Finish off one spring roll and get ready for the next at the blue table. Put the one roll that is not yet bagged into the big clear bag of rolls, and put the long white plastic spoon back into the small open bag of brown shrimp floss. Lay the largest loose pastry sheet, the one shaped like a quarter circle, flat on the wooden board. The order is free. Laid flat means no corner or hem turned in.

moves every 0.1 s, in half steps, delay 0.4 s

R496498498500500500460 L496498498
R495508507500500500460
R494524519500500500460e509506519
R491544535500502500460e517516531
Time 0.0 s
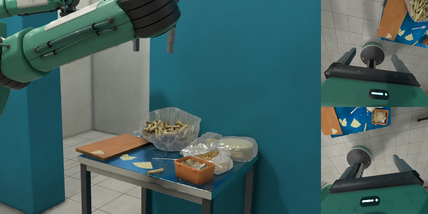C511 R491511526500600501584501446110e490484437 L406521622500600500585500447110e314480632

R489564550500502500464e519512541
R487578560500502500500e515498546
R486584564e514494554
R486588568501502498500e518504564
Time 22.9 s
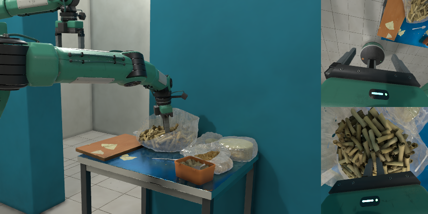C511 R506604639513599512521509403011e471526546 L406521622500600500585500447110e314480632

hold
hold
hold
hold
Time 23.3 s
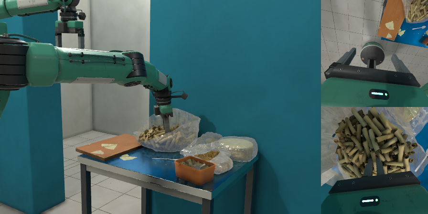C511 R506604639513599512521509403011e471526546 L406521622500600500585500447110e314480632

hold
hold
hold
hold
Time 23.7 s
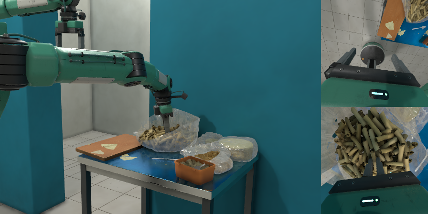C511 R506604639513599512521509403011e471526546 L406521622500600500585500447110e314480632

hold
hold
hold
hold
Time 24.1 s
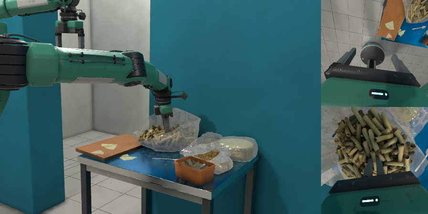C511 R506604639513599512521509403011e471526546 L406521622500600500585500447110e314480632

hold
hold
hold
hold
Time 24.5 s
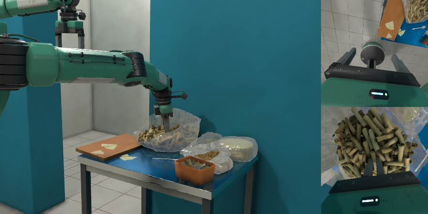C511 R506604639513599512521509403011e471526546 L406521622500600500585500447110e314480632

hold
hold
hold
hold
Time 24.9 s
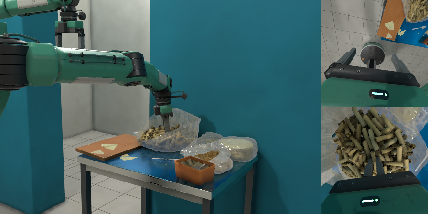C511 R506604639513599512521509403011e471526546 L406521622500600500585500447110e314480632

hold
hold
hold
hold
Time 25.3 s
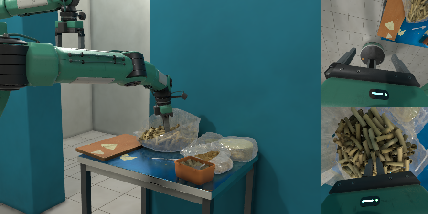C511 R506604639513599512521509403011e471526546 L406521622500600500585500447110e314480632

hold
hold
hold
hold
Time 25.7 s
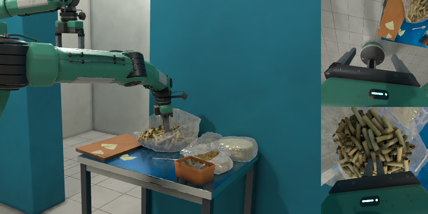C511 R506604639513599512521509403011e471526546 L406521622500600500585500447110e314480632

hold
hold
hold
hold
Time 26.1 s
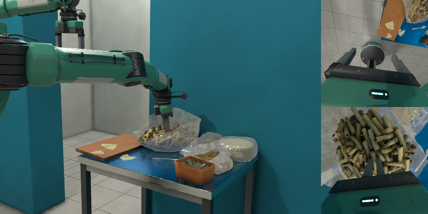C511 R506604639513599512521509403011e471526546 L406521622500600500585500447110e314480632

hold
hold
hold
hold
